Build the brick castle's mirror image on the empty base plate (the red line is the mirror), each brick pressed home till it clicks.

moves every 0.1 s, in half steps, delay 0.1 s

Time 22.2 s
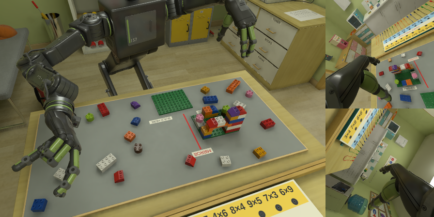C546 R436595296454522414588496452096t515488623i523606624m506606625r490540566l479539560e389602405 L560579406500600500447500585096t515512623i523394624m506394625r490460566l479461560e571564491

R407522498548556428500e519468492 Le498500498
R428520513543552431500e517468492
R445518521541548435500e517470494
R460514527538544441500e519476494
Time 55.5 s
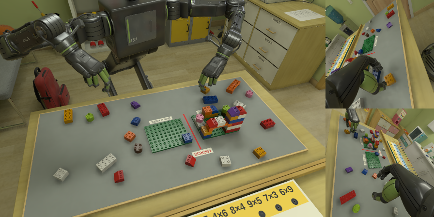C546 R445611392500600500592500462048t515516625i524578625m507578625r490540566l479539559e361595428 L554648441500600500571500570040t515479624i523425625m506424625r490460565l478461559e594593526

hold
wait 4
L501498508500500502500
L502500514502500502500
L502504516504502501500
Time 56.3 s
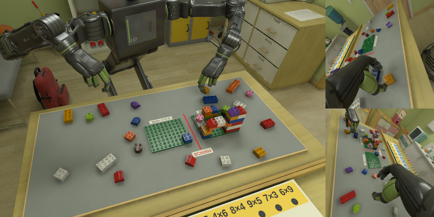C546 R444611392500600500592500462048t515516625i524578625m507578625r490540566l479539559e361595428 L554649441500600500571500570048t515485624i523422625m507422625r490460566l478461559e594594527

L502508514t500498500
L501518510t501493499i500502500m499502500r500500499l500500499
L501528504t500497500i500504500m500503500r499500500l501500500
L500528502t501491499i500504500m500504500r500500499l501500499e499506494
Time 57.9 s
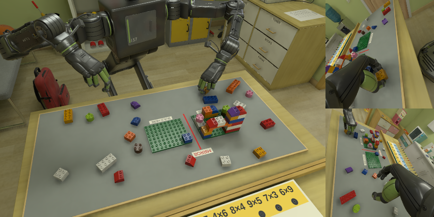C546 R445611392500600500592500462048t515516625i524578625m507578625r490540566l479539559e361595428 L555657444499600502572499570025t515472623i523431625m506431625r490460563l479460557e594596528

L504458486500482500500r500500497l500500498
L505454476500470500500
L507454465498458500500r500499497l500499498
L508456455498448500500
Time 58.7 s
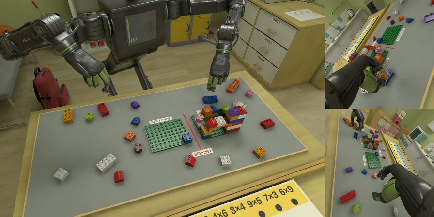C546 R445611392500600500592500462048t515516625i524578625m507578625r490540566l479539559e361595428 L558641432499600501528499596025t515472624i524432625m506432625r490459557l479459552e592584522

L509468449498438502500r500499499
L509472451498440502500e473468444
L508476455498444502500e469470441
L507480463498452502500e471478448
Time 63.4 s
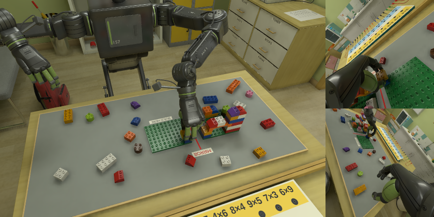C546 R401611395500600500580500439048t515516625i524578625m507578625r490540566l479539559e329595451 L526647369500600500471500596025t515472624i524432625m506432625r490458556l478458551e557584457

L509500507
L511504508500500498500
L507506507
L503506504t503462482m500519492r500499500
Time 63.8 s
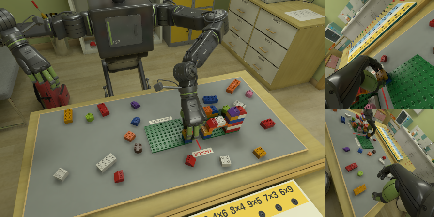C546 R401611395500600500580500439048t515516625i524578625m507578625r490540566l479539559e329595451 L528648370501600501470499595025t515472624i524432625m506432625r490458556l478458551e557584458

L502504502
L502504502
L502504502
L502504502
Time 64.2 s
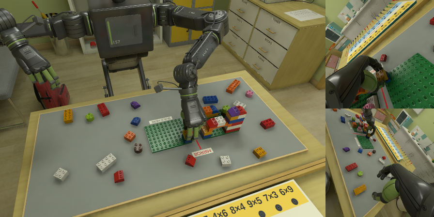C546 R401611395500600500580500439048t515516625i524578625m507578625r490540566l479539559e329595451 L528650371501600501470499595025t513472624i524432625m507432625r490457556l478458551e558585458

L502502500
L502500498
L504500501t506462482
L505500507
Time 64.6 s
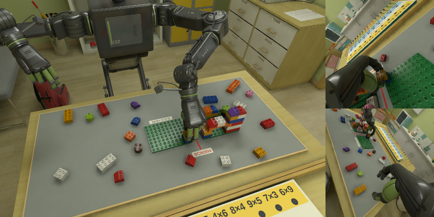C546 R400611395500600500580500439048t515516625i524578625m507578625r490540566l479539559e329595451 L529650370501600501470499595025t513472624i524432625m507431625r490457556l478458551e557585458

L503502510
L497502510
L494502503
L492502497502500500500
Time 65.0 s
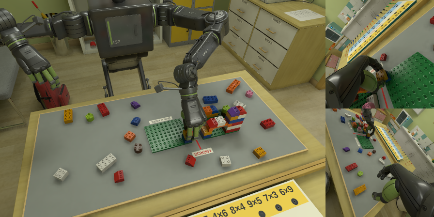C546 R401611395500600500580500439048t515516625i524578625m507578625r490540566l479539559e329595451 L529650371501600501470499595025t514472624i524432625m507431625r490457556l478458551e558585458

L496504497
L502508502t507462482
L503512504
L503518506
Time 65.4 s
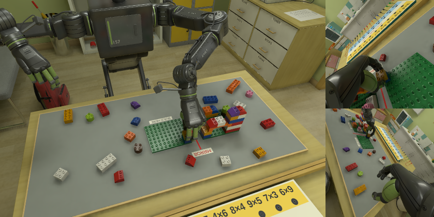C546 R400611395500600500580500439048t515516625i524578625m507578625r490540566l479539559e329595451 L528650371501600502470499595025t514472624i524432625m507431625r490457556l478458551e557585458

L501522506
L499522506
L499522506
L499528508
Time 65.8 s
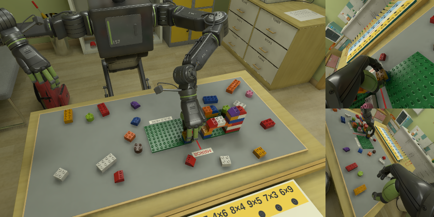C546 R400611396500600500580500439048t515516625i524578625m507578625r490540566l479539559e329595451 L528651371501600501470500595025t516472623i524432625m507432625r490457556l478458551e558586458

L499532508502500500500
L502500500502500500500
hold
hold
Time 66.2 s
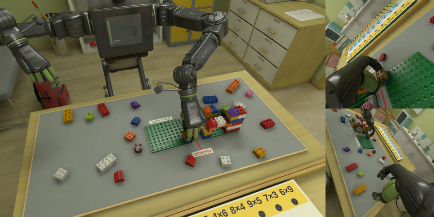C546 R400611395500600500580500439048t515516625i524578625m507578625r490540566l479539559e329595451 L528651371501600501470499595025t516471623i524431625m507431625r490457556l478458551e558586458

hold
hold
hold
L502498502
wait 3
R511512506500492500500 Lt503469488i498516495m498516494
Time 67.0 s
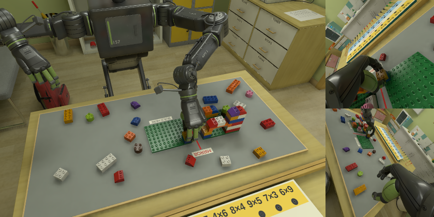C546 R401611395500600500580500439048t515516625i524578625m507578625r490540566l479539559e329595451 L528651371501600501470499595025t516472623i524432625m507431625r490457556l478458551e558586458

R523526509500480500500 Lt501488497i499506499m499506498
R540538515500466500500 Lt500501500i500499500m500499500
R556548522500452500500 L499496504t500503500i500497500m501497500
R568556523500442500500 L499488504t500504500i500495500m501496500
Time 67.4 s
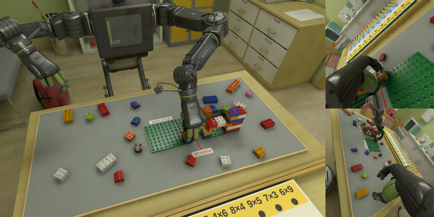C546 R407618397500600500590500456048t515516625i524578625m507578625r490540566l479539559e329596450 L528651371501600501470499595029t516474624i524430625m507430625r490457556l478458551e558586458

R573562526500436500500 L500478502t500504500i500497500r500501502l500501501
R575564528500434498500 L502470502t500509500i500492500m500493500r500500503
R575564528500434498500 L501466504t500509500i500495500m499495500r500502506l501502505
R571562526498436498500 L506460515500504500500m499496500r500501504
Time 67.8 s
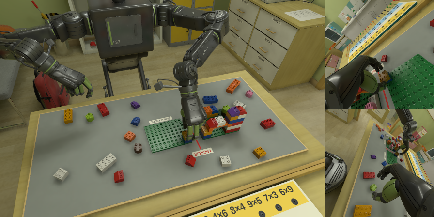C546 R423633402500600500600500504048t515516625i524578625m507578625r490540566l479539559e336600438 L528647371501600501470499595042t515481624i524423625m507424625r490457558l478459552e558584458

R567558525498440500500e561528435 L514458530500506500500r500500503l500501503
R558548522500448500500e560522443 L525456556500510500500t500501501r500500502l500500502
R546538516500460500500 L532452577500516500500r500500502
R529524512498476500500 L540452594500520500500r500500502l500500502
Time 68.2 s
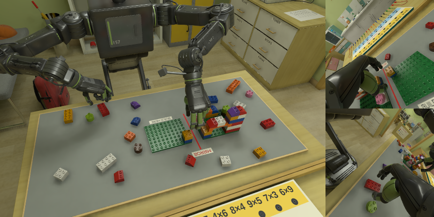C546 R436644406500600500591500542048t515516625i524578625m507578625r490540566l479539559e349606424 L531639378502600501474499597049t515485624i524422625m507422625r490458563l478461556e564580465

R513510508498488500500 L543450603500524500500t500499500r500500502e561488603
R503502504 L544452607502524500500l500500502e554494608
L544452607502524500500r500501501e546504611
L544454607502524500500
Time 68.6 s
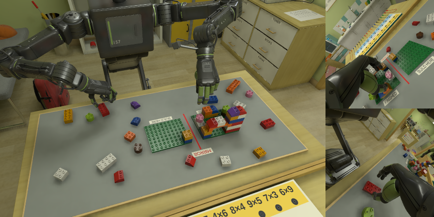C546 R440648408500600500585500553048t515516625i524578625m507578625r490540566l479539559e353608420 L540627402501600501493500600048t515485625i524422625m507422625r490459565l478461558e577578487

R500498500 L544456607502522500500r500501501l501500501
L544458607502522500500
L544462607502524500500
L543466605502522500500
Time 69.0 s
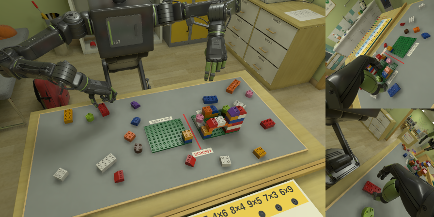C546 R440648408500600500585500553048t515516625i524578625m507578625r490540566l479539559e353608420 L549618425500600500511500599048t515485625i524422625m507422625r490460566l479461560e584583513

L539468598502520500500
L532474581502518500500
L524480564502514500500
L515486540502510500500
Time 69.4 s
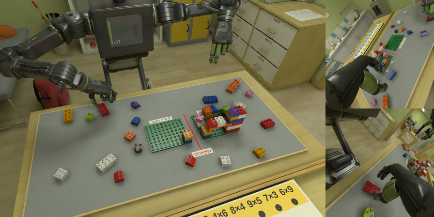C546 R440648408500600499585500553048t515516625i524578625m507578625r490540566l479539559e353608420 L557613445500600500526500597048t515485624i524422625m507422625r490460566l479461560e583592532

L508492519
L503496506
L500498502
hold
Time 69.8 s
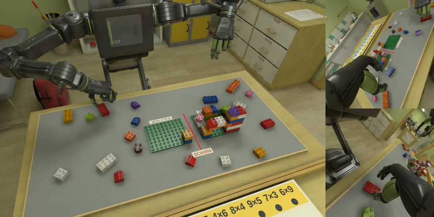C546 R440648408500600499585500553048t515516625i524578625m507578625r490540566l479539559e353608420 L558611449500600500529500596048t515485625i524422625m507422625r490460566l479461560e583595536

hold
hold
hold
R496500499 L496498499
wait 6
R495498495
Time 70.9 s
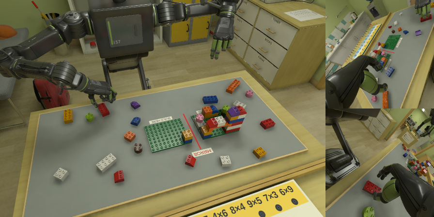C546 R440648408500600499585500553048t515516625i524578625m507578625r490540566l479539559e353608420 L558611449500600500529500596048t515485624i524422625m507422625r490460566l479461560e583594535

R491500493500498500500
R491504493498498500500
R491508495t500502500
R494516497t501507499i500497500m500497500
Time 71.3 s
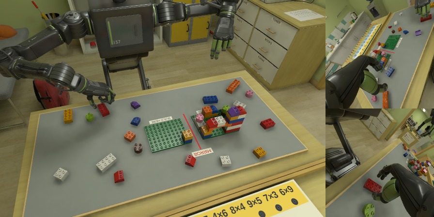C546 R438649406500600499584501554048t515516625i524578625m507578625r490540566l479539559e353609421 L558611449500600500529500596048t515485624i524422625m507422625r490460566l479461560e583594535

R498524500t500503500
R498524500t501510498i500495499m500495499r500500499l500500499
R498520500t500501500i500497500m500497500r499500500l500500501
R500512500t500507499i500496500m500496499r500500499l500500499
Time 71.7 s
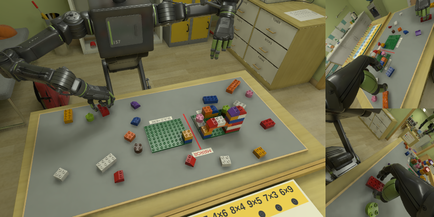C546 R438653406500600499584501554039t515521624i524575625m507575625r490540566l479539559e352610422 L558611449500600500529500596048t515485624i524422625m507422625r490460566l479461560e583594535

R500506500t499501501m500497501r500500501l500500501
Rt500509500i500489500m500489500
Rt500506500i500491500m500492500
Rt501513496i499495498m499495497r500500498l500500499
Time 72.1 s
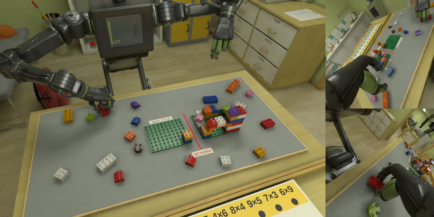C546 R438655406500600499585501553028t515526625i524569626m507569626r490540566l479539560e352611422 L558611449500600500529500596048t515485624i524422625m507422625r490460566l479461560e583594535

Rt503530488i498490495m499490494r500500497l500500497
Rt505540481i498484494m499485492r500500497l501500497
Rt504536483i498482494m499483493r500500497l501501497
Rt504536484i498478494m499480492r500500497
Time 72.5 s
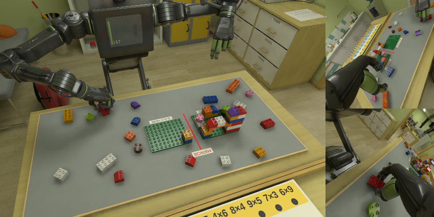C546 R438655406500600499584501553025t515530623i524570625m506570625r490540563l479539557e352611422 L558611449500600500529500596048t515485624i524422625m507422625r490460566l479461560e583594535

Rt504535484r500500497l500500498
Rr500500497l500500498
hold
R498494502t504536483i497479493r500501497l500501498
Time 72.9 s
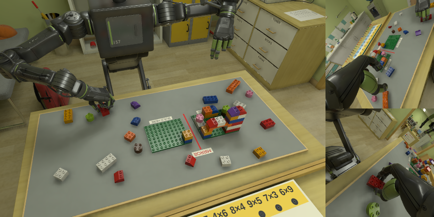C546 R438655406500600499585501553025t515529624i524569625m506569625r490540560l479540554e352611422 L558611449500600500529500596048t515485624i524422625m507422625r490460566l479461560e583594535

R500488500 L500502498
R509482493500508500500 L509518491500504498500
R520478485500518500500r499501499l500501498 L521536479500508498500
R536476473500530500500 L541552461500514500500
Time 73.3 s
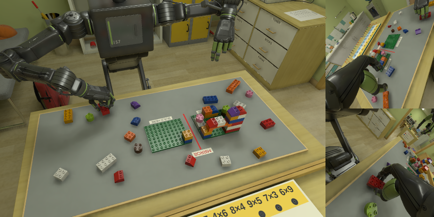C546 R439652405500600499587501550025t515529624i524569625m506569625r490541557l479541552e353610421 L559614447500600501531499595048t515485624i524422625m507422625r490460566l479461560e583595535

R551474462500542500500e525486479 L558566445500520500500
R565476452500554498500r500501499 L570576431500526498500
R570476447498560498500 L575580423500528498500e508480428
R572478447498562500500 L575580425500526498500e505482414
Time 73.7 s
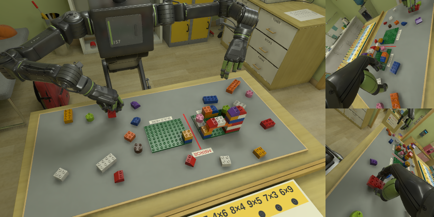C546 R451647396500600499599500517025t515529624i524569625m506569625r490542556l478542551e358608417 L573629434500600501546499589048t515485624i524422625m507422625r490460566l479461560e584593528

R574478447500562500500 L572574431500526498500e501492403
R574482447500562498500 L558566441500522500500e496504409
R572484447498564500500 L542554455498516500500e492506426
R572488447498564500500 L524532473498510498500e492506453
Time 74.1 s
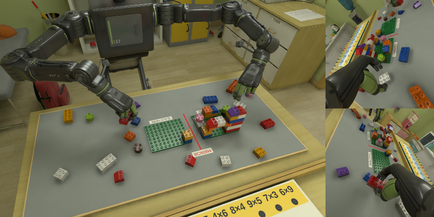C546 R468643383500600500595500470025t515529624i524569625m506569625r490542556l478542551e371604410 L588645419499600501561500579048t515485624i524422625m507422625r490460566l479461560e584591508

R572492447498562500500 L512512487498506498500
R572496447498562500500 L503502496
R572502447498562500500
R569512449498562500500
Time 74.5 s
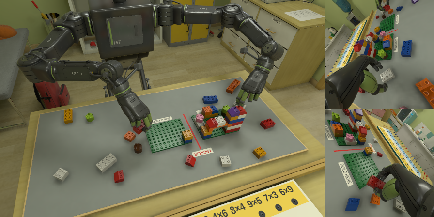C546 R484642371500600501571500430025t515529624i524569625m506569625r490542556l478542551e390602404 L591649417500600500564500577048t515485624i524422625m507422625r490460566l479461560e583592501

R565518452498558500500
R554528461498548500500
R538532471498538502500
R522526483498524502500
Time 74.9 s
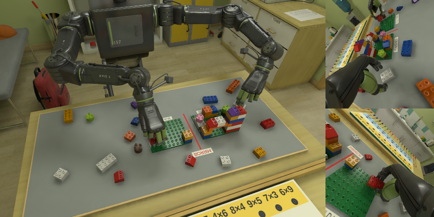C546 R498647361501600500538500408025t515529624i524569625m506569625r490542556l478542551e412602404 L591649417500600500564500577048t515485624i524422625m507422625r490460566l479461560e583592501

R509518491498512500500
R501508496
hold
hold
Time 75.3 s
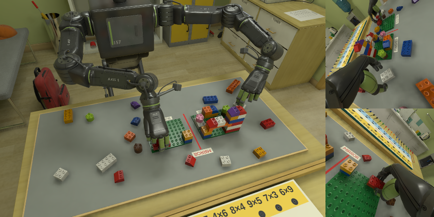C546 R501650359500600500530500405025t515529624i524569625m506569625r490542556l478542551e419604406 L591649417500600500564500577048t515485624i524422625m507422625r490460566l479461560e583592501

hold
hold
hold
R498498502 L498496502
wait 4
Rt503536483m499481493r500501500
hold
hold
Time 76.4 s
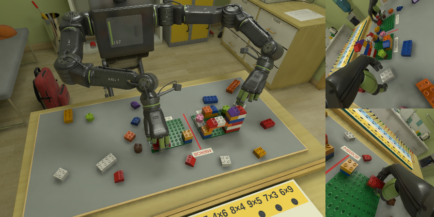C546 R501650359500600500530499405025t515529624i524569625m506569625r490542556l478542551e419604406 L591649417500600500564500577048t515485624i524422625m507422625r490460566l479461560e583592501

hold
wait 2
R496496501
hold
hold
